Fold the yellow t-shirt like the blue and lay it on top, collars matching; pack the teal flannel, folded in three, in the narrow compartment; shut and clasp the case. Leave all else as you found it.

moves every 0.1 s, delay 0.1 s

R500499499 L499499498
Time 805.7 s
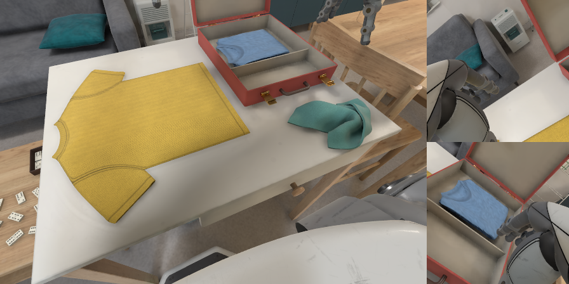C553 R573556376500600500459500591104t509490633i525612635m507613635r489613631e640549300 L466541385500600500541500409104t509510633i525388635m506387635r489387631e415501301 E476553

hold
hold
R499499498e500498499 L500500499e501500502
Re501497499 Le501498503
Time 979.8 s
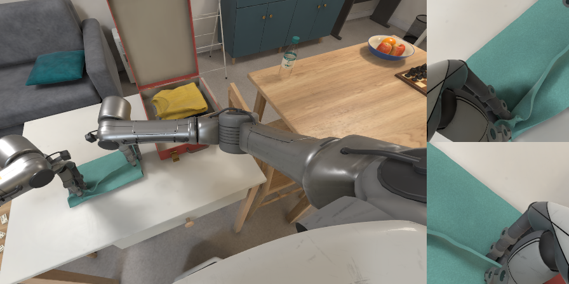C553 R427662351519590461453544577019t516533634i525567636m506568635r489571632e519605337 L389661323522590462535456417019t516467634i525433636m506431635r489433632e357588237 E476553

R500500501511499507500t499497500i499504499 L499500500512500505500t499503500i500496499m500497500
R500500500510498507500e511505500 L499500500512500506500i500501500
R499500500510498508500i500499501 L500500500512500506500
R499500502511499508500 L499500501512500506500
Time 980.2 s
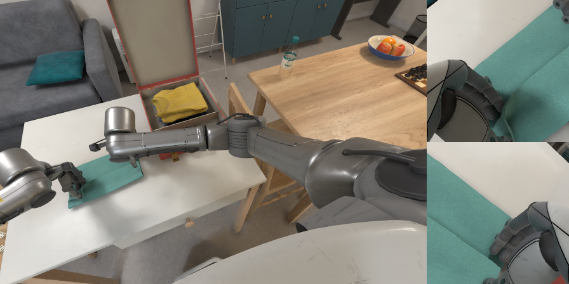C553 R426662352510596475447527581031t515527634i524575635m507574635r489574632e525608337 L388662324515596478537474411031t515473634i525426635m506426635r489426631e357591230 E476553

R499501502511499507500 L499500502512501505500
R498500503510500506500 L497501503511500504500
R498501504508500506500 L495502505509500504500
R497501505508500506500 L494502507509500504500
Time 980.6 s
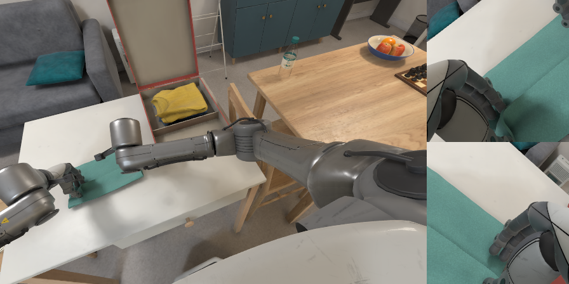C553 R424663354501599490445509583031t515527634i524574636m507574635r489574632e528611336 L387663326508599493538490408030t515473634i525427635m506426635r489426631e358596225 E476553

R496501507508500506500 L494500509509500504500
R496501506508500506500 L494500508509500504500
R496500506507500505500 L493500509508500503500
R496499506 L494500509505500502500
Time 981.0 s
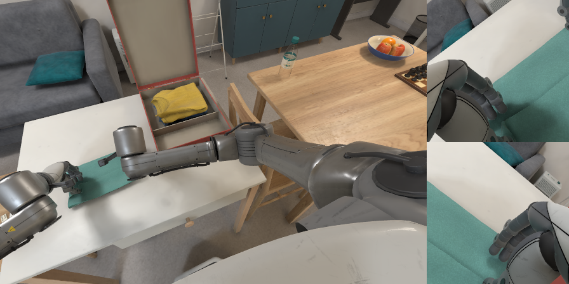C553 R422663357493600501445496583031t515527634i524574636m507574635r489574632e529613334 L383663330503600505538504408030t515473634i525427635m506426635r489426631e360599222 E476553

R495499506 L494499510e500499508
R495499506 L494499511t500499500
R496498506 L493499511
R496498506e494494503 L494499511
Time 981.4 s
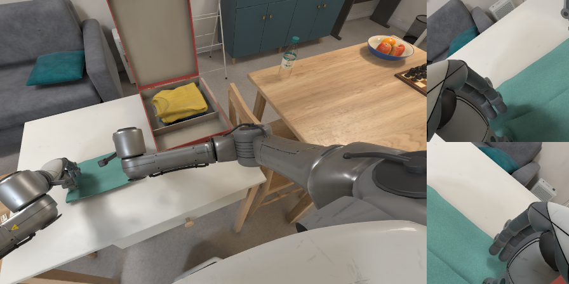C553 R419663360492600503445493583031t515527634i524574636m507574635r489574632e527612334 L380664335502600508538506408030t515473634i525427635m506426635r489426631e360599225 E476553

R496498505 L494498510
R496498506 L495499509
R497498506 L495498509500500500500
R497497506499500500500 L496498509499500500500
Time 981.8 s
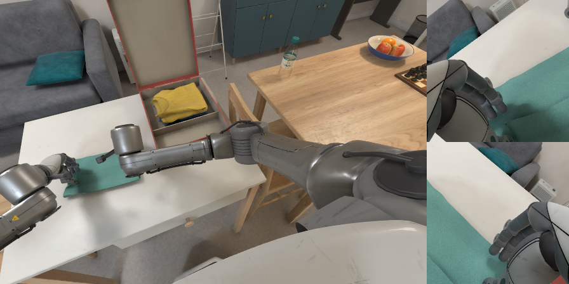C553 R417663363492600503445493583031t515527634i524574636m507574635r489574632e525611335 L377664339502600508538506408030t515472634i525427635m506426635r489426631e360598228 E476553

R497497506498500499500 L496497509498500499500
R496496505497500498500 L496496508497500499500
R496496505497500498500 L496494508497500499500
R496496505498500498500 L497494507497500499500
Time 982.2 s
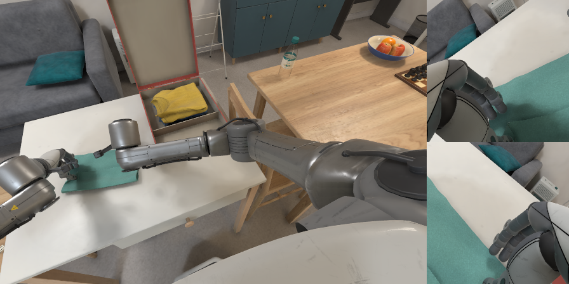C553 R415662365494600499445497583031t515527634i524574636m507574635r489574632e521608336 L375663343503600504538503408030t515472634i525427635m506426635r489426631e360596233 E476553

R497496504498500499500 L498494506498500499500
L500496503
hold
L501498499
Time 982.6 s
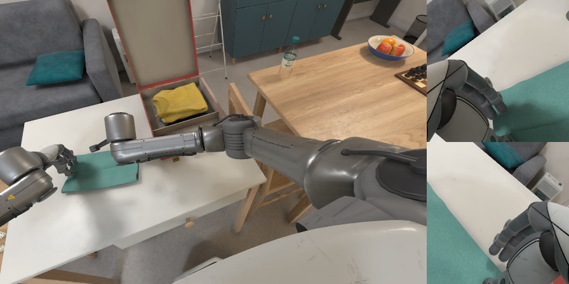C553 R414661366496600497445500583031t515527634i524574636m507574635r489574632e520607336 L375662345505600502538500408030t515472634i525427635m506426635r489426631e360595235 E476553

hold
hold
R502498500500502500500 L498494498500501500500
R503498499500504500500 L496489497
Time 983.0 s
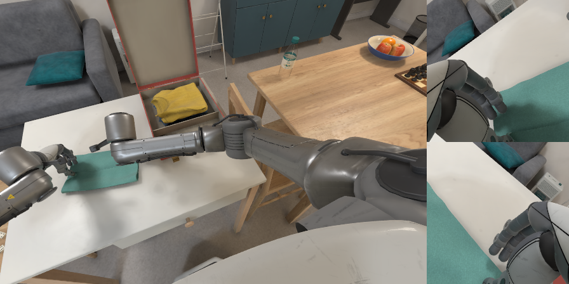C553 R414661367496600497446500584031t515527634i524574636m507574635r489574632e520607336 L374661344505600502538500407030t515472634i525427635m506426635r489426631e359594235 E476553

R504497499500505500500 L495486498500502500500
R504497499500505500500 L495488498500502500500
R503497499500504500500 L497490499500502500500
R503498499500504500500 L499492500500502500500
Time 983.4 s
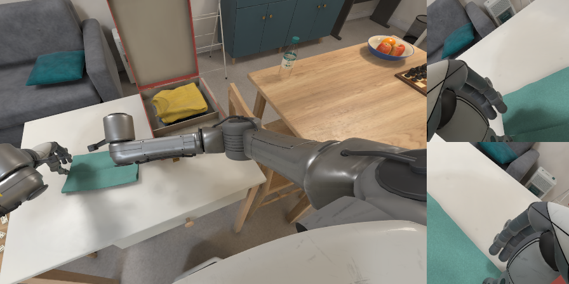C553 R415661366495600497451500587031t515527634i524574636m507574635r489574632e519608335 L372656344505600502535500406030t515472634i525427635m506426635r489426631e357590234 E476553

R503498499501505500500 L500494503500504500500
R503498499501505500500 L500495505500505500500
R503498499500505500500 L501496509500505500500
R503499499500504500500 L501496511500505500500
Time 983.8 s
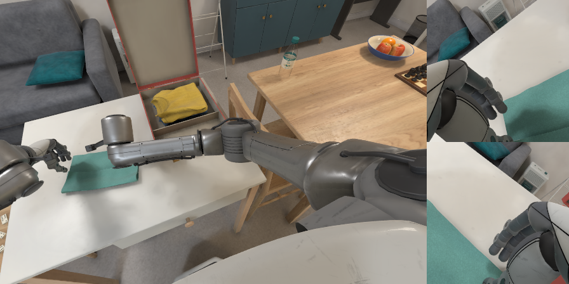C553 R416660366495600498457500590031t515527634i524574636m507574635r489574632e519609334 L371655346505600501530500404030t515472634i525427635m506426635r489426631e356588235 E476553

R503499499500504500500 L502497514500506500500
R503499499500504500500 L502497514500506500500e501493516
R503499499500504500500 L502497513500505500500e502495516
R503499499500503500500 L503498510500505500500e502496513
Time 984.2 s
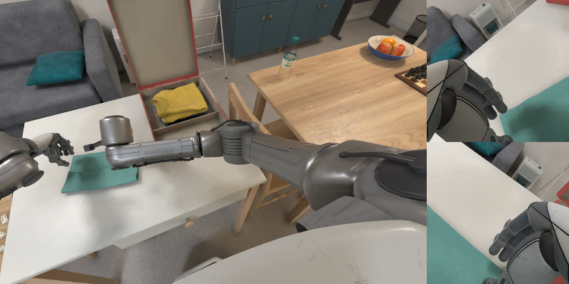C553 R417660366495600498463500593031t515527634i524574636m507574635r489574632e518609333 L372654352505600501522499402030t515472634i525427635m506426635r489426631e357586241 E476553

R503499499500503500500 L504500508500505500500e502497511
R503499499500503500500 L503501506500504500500
R503499499500503500500 L503502506501503500500
R503499499500503500500e497498500 L503505505501504501500
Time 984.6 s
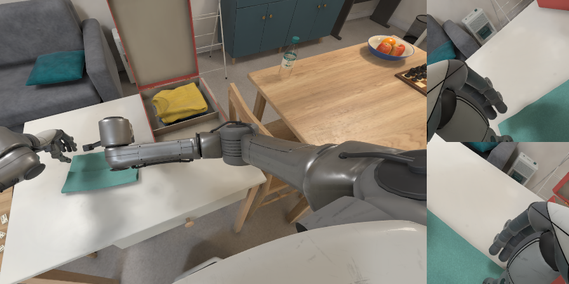C553 R417660366495600498467500594031t515527634i524574636m507574635r489574632e518610333 L373655355506600501516500401030t515472634i525427635m506426635r489426631e357585244 E476553

R503500499500503500500e497498500 L503508504500504501500
R503500499500504500500e496499499 L504508504500504500500
R503500499500504500500 L504509503500503500500
R502499499500503500500 L504510502500503500500
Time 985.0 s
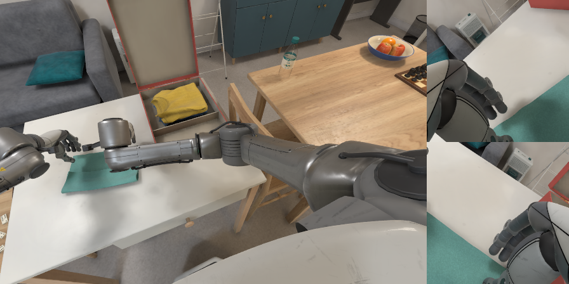C553 R418661366495600499472500596031t515527634i524574636m507574635r489574632e518610332 L373659357505600500510500401030t515472634i525427635m506426635r489426631e359586247 E476553

hold
L502501500
hold
hold
R502501499 L501501499
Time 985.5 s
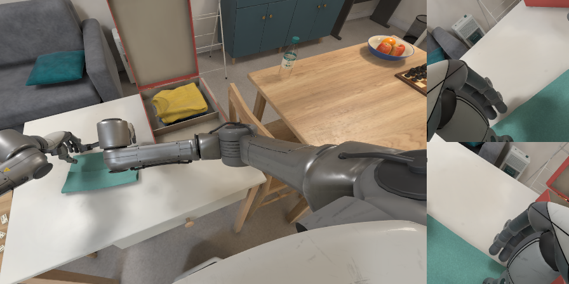C553 R418661366495600499473500596031t515527634i524574636m507574635r489574632e517610332 L374661357505600500509499400030t515472634i525427635m506426635r489426631e359587247 E476553

R502505499 L501504499
R501509499 L501506499
R501510499 L502505499
R501509499 L502506499
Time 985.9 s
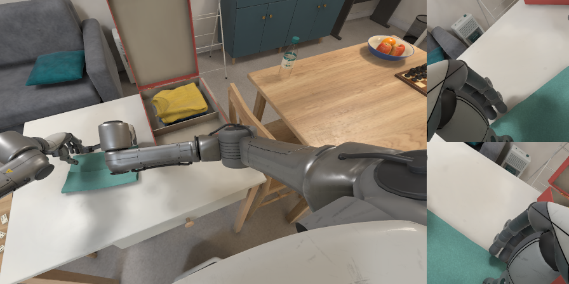C553 R418664365495600498473500596031t515527634i524574636m507574635r489574632e517611331 L374663357505600500509499400030t515472634i525427635m506426635r489426631e360588247 E476553

R502506500 L501507499
L501507499
L501505499
L502503499
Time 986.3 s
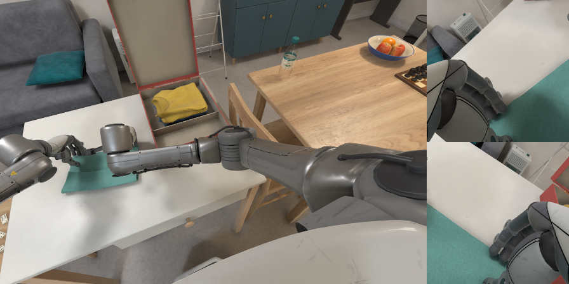C553 R418666366495600499473500596031t515527634i524574636m507574635r489574632e517612330 L374666357505600500509499400030t515472634i525427635m506426635r489426631e361590247 E476553

R501500499 L502503499
R501501499
R501501499 Li500499500m500501501
R501501500
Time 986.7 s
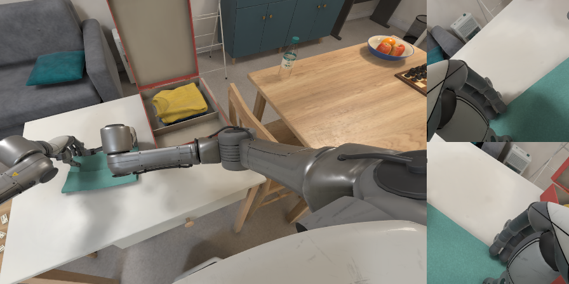C553 R418666366495600499473500596031t515527634i524574636m507574635r489574632e517612330 L374666357505600500509500400030t515472634i525427635m506426635r489426631e361591248 E476553

R501501500
R501502500m500499500
Lt500501500
hold
Ri501500500
Rt500501501
R502501499m500500501 Lm500499500
Rm500501501 L501502499
Li499499501
Rt501505500i500496500m500496500r500496500 Lt500497500i500503500m500503500r500503500
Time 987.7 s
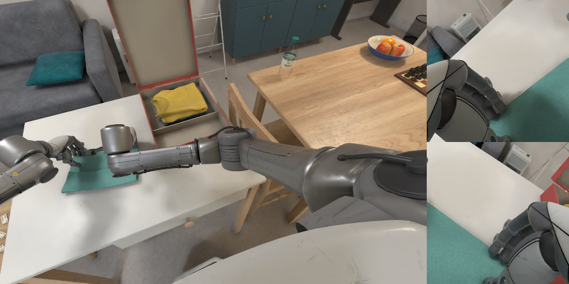C553 R418666366495600499473500596029t515528635i525573636m507574636r489574632e517612331 L374666357505600500509500400030t515472634i525427635m506427635r489426631e361591248 E476553

R502502498t501507500i500495500m500495500r500494500 L502501498t501496500i500505500m500504500r500504500
R502502497t501507500i500494500m500494500 L502502496i500506499m500504500r500504500
R502502496t501507499i500494500m500495500r500494500 L502502496t501496500i500505500m500504500r500504500
R502502496t501507499i500494500m500495500r500494500 L502502496i500505500m500504500r500504500
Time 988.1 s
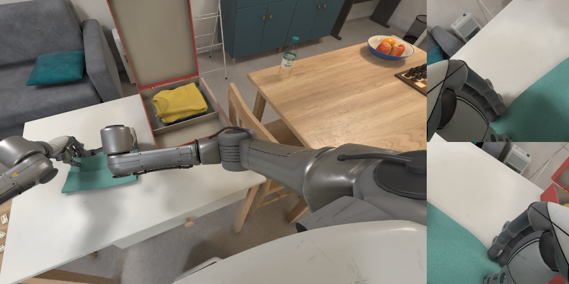C553 R418666365495600499473500596017t516534635i525567636m507568635r489568632e517612330 L374666357505600500509500400021t515468634i525432635m506431635r489430631e361591247 E476553

Rt501506500i500494500m500495500r500494500 L502502496t500497500m500504500r500504500
R502502497i500494500m500495500r500494500 L502502496t500497500i500505500m500504500r500504500
R502502496t501505500i500494500m500495500r500494500 L502502495t500497500i500505500m500504500r500504500
R502502496t501506499i500494499m500495500r500494500 L502503495t500497500i500505500m500504500r500504500
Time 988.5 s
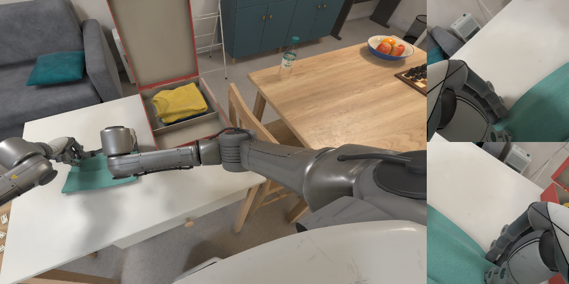C553 R418666364495600499473500596004t517540635i525560636m507561635r489560632e517613330 L374666356505600500509500400012t516465634i525438636m506435635r489435631e360591246 E476553

R501502496t501506499i500493499m500495500r500494500 L502503495t500497501i500506500m500504501r500504500
R501502497t501506500i499493499m500495500r500494499 L501504496t500497501i500506500m500504501r500505500
Rt500501500i499498500m500494500r500495499 L501504497t500497501i500506500m500505500r500505500
R502502499t501505498i498495498m499498499 Lt501495500i500507499m500506500r500505500
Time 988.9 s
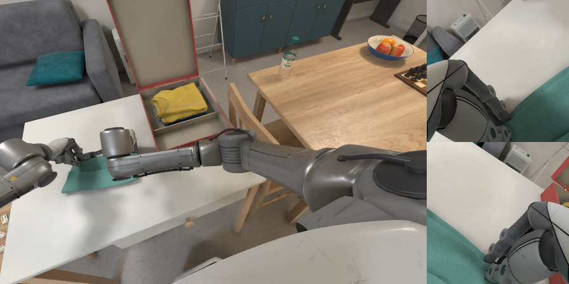C553 R418666363495600499473500596000t517541636i526558637m507558636r489553631e517613330 L374666355505600501509500400004t517461635i525443636m506439636r489441631e360591246 E476553

Rt502512496i498491497m499495498 Lt501494499m500506499r500505500
Rt502518494i498488496m499495497 Lt501497499i499504499m500502499r500505500
Rt502520494i497487496m500494498 Lt501491497i498507497m500503498r500505500
Rt502520494 Lt502485496i497510497m500504498
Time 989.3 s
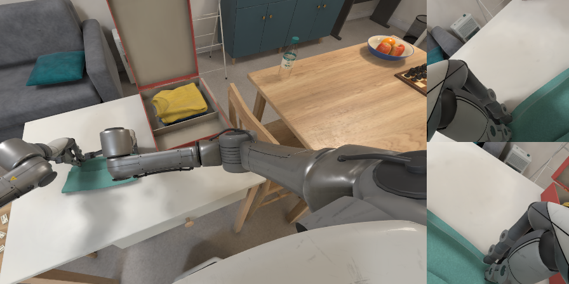C553 R418666363495600499473500596000t517541635i526556636m507557636r489551631e517613330 L374666355505600501508500400002t517461635i526444636m507442636r489447631e360591246 E476553

Rt502520494 Lt502482494i497512495m500506498
Rt502520493 Lt502482494
Rt502520493m499494497 Lt502483494
Rt502520493 Lt502483495
R501502499t502520493 L501503498500500500500t502483495
R501501499501501500500t502520493 Lt502483495
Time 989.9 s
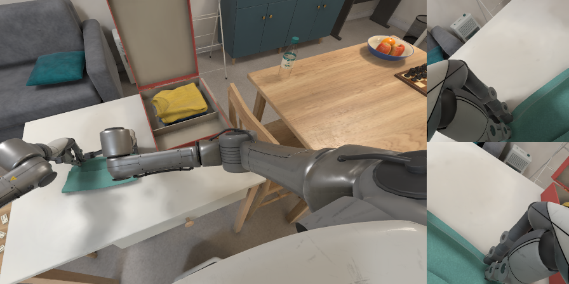C553 R418666363495600499473500596000t517542636i526556636m506557636r489551631e517613330 L374666355505600500509500400000t517459635i527444636m507443636r489449631e360591246 E476553

R502499498502501500500t502520493 L501501497502500500500t502483494
R502497497503500501500t502520493 L501499496503500500500t502483494
R502494495505500501500t502520493 L502496495505500500500t502483494
R503490493506500502500t502520493 L502493493506500501500t502484494m499505497
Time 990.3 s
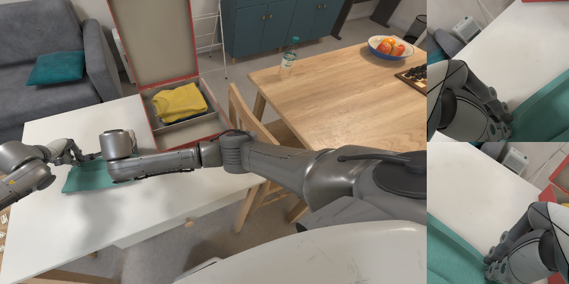C553 R419665362494600503473495596000t517542636i526556636m506557636r489551631e518614329 L375665354505600504508504400000t517459635i527444636m507442636r489449631e360592242 E476553

R503489491506500502500t502520493 L502490491507500501500t502484494
R504489490507500502500t502519493 L503490490507500501500t502484494
R503490489507500502500t502519493 L503490489507500500500t502484494
R503491488507500502500t502519493 L503491488507500500500t502484494
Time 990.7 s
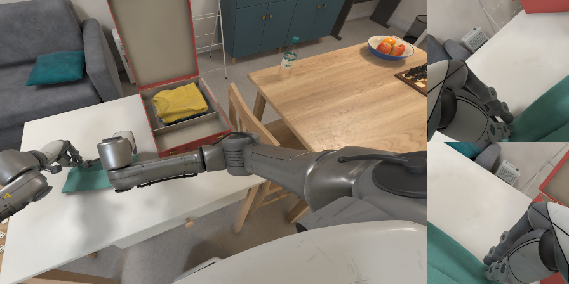C553 R420661358491599513474485595000t517542636i526556636m506557636r489551631e521616328 L375662350504599514508514401000t517458635i528445636m506445634r489449631e359595234 E476553

R503493487507500502500t502520493 L503493488508500501500t502484495
R504494486507500502500t502520493 L504494487508501501500t502484495
R504495485507500502500t502520493 L504495487507501501500t502484495
R504497486507500501500t502520493e500503497 L503496487507500500500t502485494
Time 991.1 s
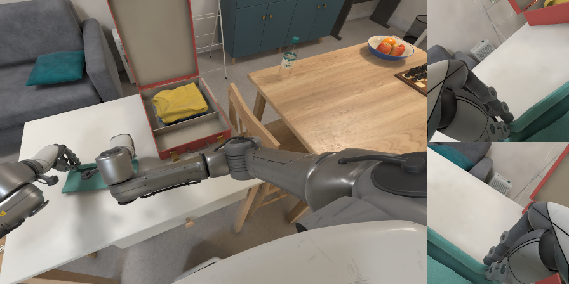C553 R421658354488597523474475593000t517542636i526556636m506557636r489551631e522618326 L376659346503597524507524403000t517458635i528444636m506445634r489449631e360599224 E476553

R503499486506500502500t502520493e499502497 L503498487507500500500t502485494
R503500487506500502500t502520493 L503500487508500501500t502485494
R503501488507500502500t502520493 L503501488508500501500t502485495i495512496
R504503488507500502500t502519493 L504503489507500500500t502485495
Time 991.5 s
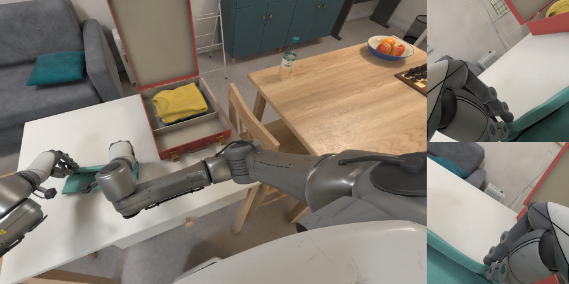C553 R421658349486594532475466590000t517542636i526556636m506557636r489551631e523620325 L377659341502594534507534406000t517458634i527444636m506446634r489449631e364606215 E476553

R504505490507501502500t502519493 L503504490507500500500t502485495
R503506491506500502500t502520493m500494497 L502506491507500501500t501485494
R502506493506500501500t502520493 L502506493507500501500t501485495
R502505494505500501500t502520493 L502505495505500501500t501485495
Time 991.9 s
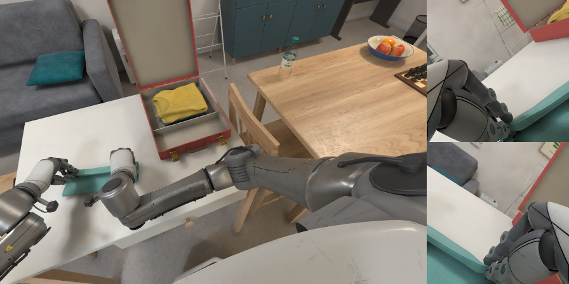C553 R422660345484590540476457587000t517542635i525556636m506557636r489551631e523622322 L377661338502590543507543410000t517457634i527444636m506446634r489449631e371613208 E476553

R502504496504500501500t502519493 L502504497504500500500t501485495
R502503498t502519493 L501503498t501485495
R501502499501500501500t502519493 Lt501485495i496513495
Rt502520493 L501500499501500501500t501485495
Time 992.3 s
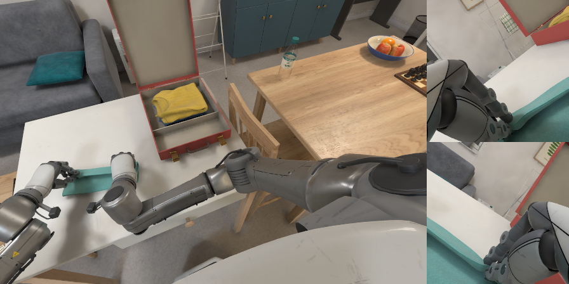C553 R422662345483588544476453585000t517542635i525555636m506557636r489551631e523623321 L377662338502589546507546412000t517457635i527443636m506446633r489449631e374616206 E476553

Rt502520493 Lt501485494m500501500
Rt502520493 Lt501485495
Rt502520493 Lt501485495
Rt502520493 Lt501485495m500501500
R501498500497500499500t502516495i498491497m500496498r500502501 L502499501496500499500t501488495i496511496m500499500r500498500
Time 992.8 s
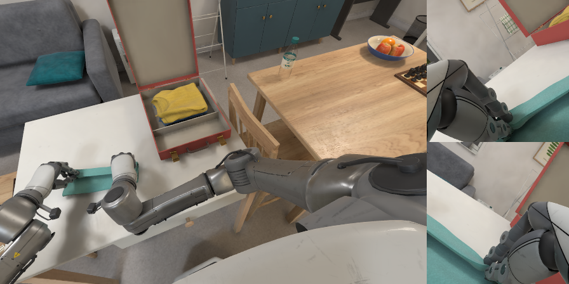C553 R422662345483588544477453585000t517542635i525556636m506557636r489551631e523623321 L377662338501588547507547412000t517456635i527443637m506447634r489449631e374617206 E476553

R501497500491500497500t500504497i499502500m500505499r500510501 L502497501491500499500t499500498i498500499m500491501r500491500
R501496500487500496500t498490499i500514500m500514499r500518501e499496506 L501496501486500499500t498512500i500488500m500485501r500478502
R501496499485500496500t498485499i499514499r500523501e498495506 L501496500484500499500t497517500i499484500m500485501r500484500e467459525
R501496498485500496500t498484499i500518498m500513500r500514499e498496505 L502496499484500499500t497516500i499480499m500485501e470458527
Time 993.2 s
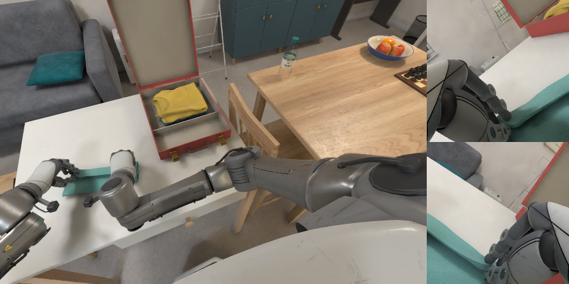C553 R422661344487595529475468591016t516534634i525565636m507568635r489569632e523622322 L378662338503595532508532405016t516466634i526433637m506433635r489431632e364606212 E476553

R502496497485500496500t499492500i500510499m500506500 L502495498484500499500t499508500i498492499m500491501r500493499
R502496497485500496500r500501499 L502495497484500498500i499498499m500496500r500494500
R502496497485500496500 L502495497484500498500
R501496497485500496500t500501500 L502496497484500499500i500501500
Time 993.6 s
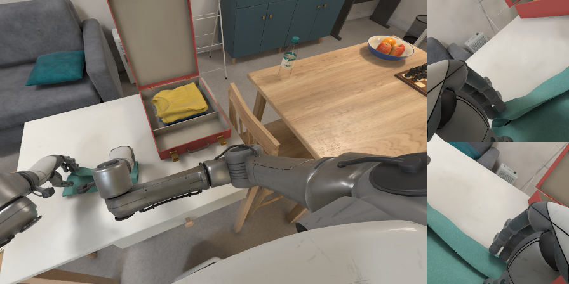C553 R423660342493599508473490596033t515526634i525575635m507574635r489575631e522621323 L378661336505599511508510401033t515474634i525425635m506425635r489425631e356591222 E476553

R501496496485500496500 L503495497484500499500
R502496495487500496500 L503495496486500499500
R503496494491500497500e495495503 L503495494489500499500
R502497493493500498500 L503496492492500499500
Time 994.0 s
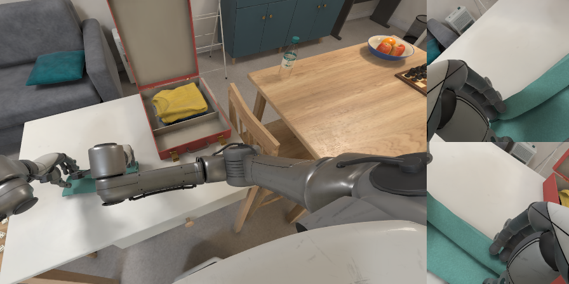C553 R423659339498599490473509596032t515527634i525575635m507574635r489575631e520620323 L379660333507599491509491401032t515474634i525425636m506425635r489425631e353582230 E476553

R503497492494500498500 L503496491493500500500
R503497491494500498500 L503497491493500500500
R503496490494500499500 L503496491493500500500
R503496489495500499500 L504496490495500499500
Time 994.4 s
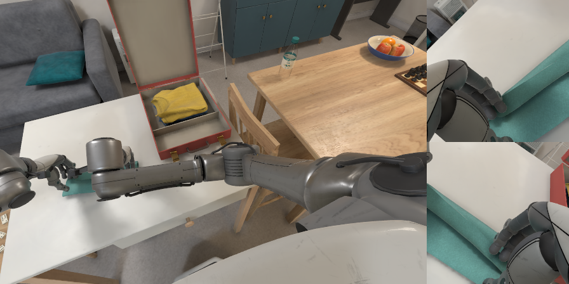C553 R424659336500598482474517595032t515527634i525575635m507574635r489575631e519620323 L379659330507598483509482402032t515474634i525425636m506425635r489425631e352580232 E476553

R503496488e498497502 L504496488
R503496488e499495506 L503495488
R503495490e500494507 L502495489
R503494492500497500500e500494507 L503494492500503500500
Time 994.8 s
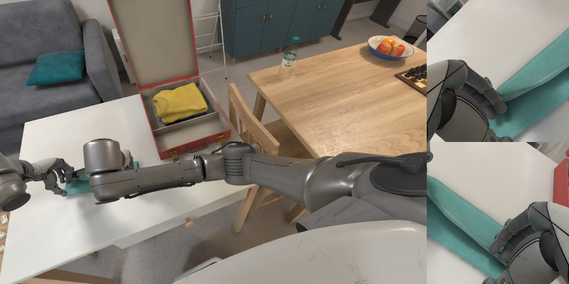C553 R425657331501598479474520594032t515527634i525575635m507574635r489575631e519619324 L380657325508598480509479403032t515474634i525425636m506425635r489425631e351577229 E476553

R502492495502492500500e503493509 L502492495502508501500
R502491497503487500500 L501490497503512501500
R502489498503486501500 L501489498503513501500
R502489499503486501500 L501489498503513500500
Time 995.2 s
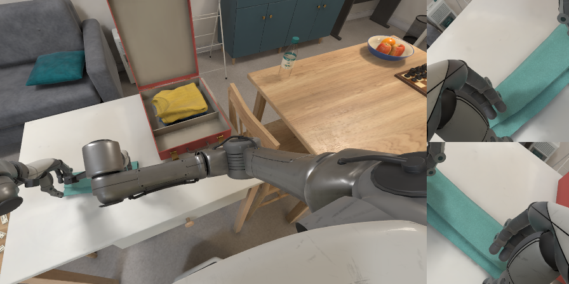C553 R425654330503598483460517590032t515527634i525575635m507574635r489575631e521616328 L381654323504598482495483402032t515474634i525425636m506425635r489425631e350573227 E476553

R502490499503486501500 L501490499503513500500
R502493499503486501500 L501492500503514500500
R502495501502485501500 L500495500503515500500
R501497502502484501500 L500497501503516500500
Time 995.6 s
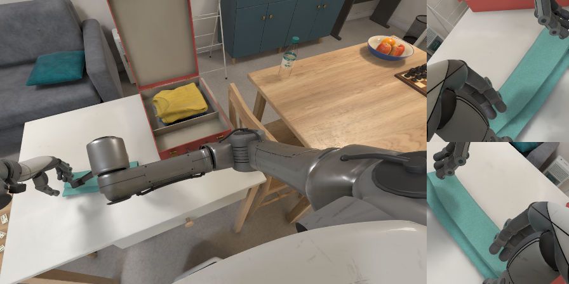C553 R426651330505599488442513580032t515527634i525575635m507574635r489575631e524614332 L380651323500599486475487404032t515474634i525425636m506425635r489425631e349568227 E476553

R501497504502484502500e511496508 L500497503503516499500
R501498505501484502500e511496508 L500497504503516499500
R502498506501484502500 L499497505502516499500
R501498507502484502500 L498497505502516500500
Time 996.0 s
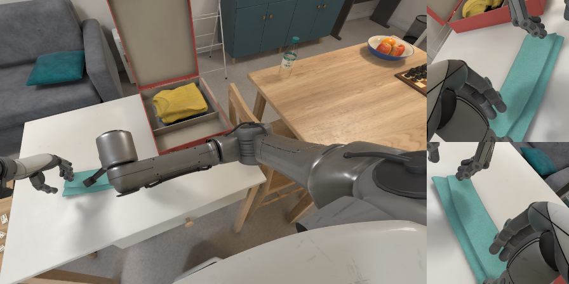C553 R426650332506600492425510565032t515527634i525575635m507574635r489575631e529611336 L379651325499600490453491412032t515474634i525425636m506425635r489425631e348564230 E476553

R501498508502484502500 L498498506502516500500
R501498508502484502500 L499498506502516499500e502497516
R501498507502484502500 L499498506503516499500e502498515
R501498506502484502500 L498498505503516500500
